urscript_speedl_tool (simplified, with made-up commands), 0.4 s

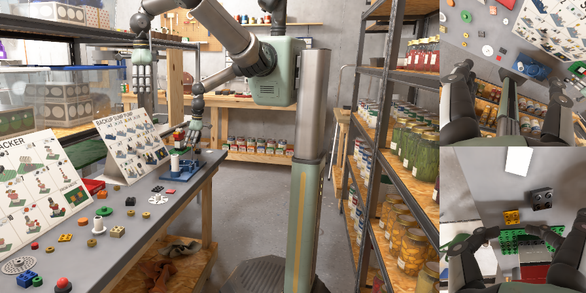R -137 465 1832, -8 100 0, -28 -2 -96, 39, tips 0 -29 129, 23 103 129, 0 27 131, -23 102 130. L -292 105 1283, 0 100 0, -13 0 99, 126, tips 0 76 145, 23 -74 147, 0 -74 147, -23 -74 147. Base. Camera 502, 0 25 97, 100 -1 0

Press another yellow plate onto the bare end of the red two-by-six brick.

right: speedl(in_tool([0.004, 0.005, 0.012, -0.02, 0.01, 0.00]), a=5)
right: rq_move(176)
right: set_thumb([0.000, 0.000, 0.000])
right: set_index([0.000, 0.000, 0.000])
right: set_middle([0.000, 0.000, 0.000])
right: set_ring([0.000, 0.000, 0.000])
left: speedl(in_tool([0.000, 0.000, 0.000, 0.00, 0.00, 0.00]), a=5)
left: rq_move(0)
left: set_thumb([0.000, 0.000, 0.000])
left: set_index([0.000, 0.000, 0.000])
left: set_middle([0.000, 0.000, 0.000])
left: set_ring([0.000, 0.000, 0.000])
set_base([0.000, 0.000, 0.000])
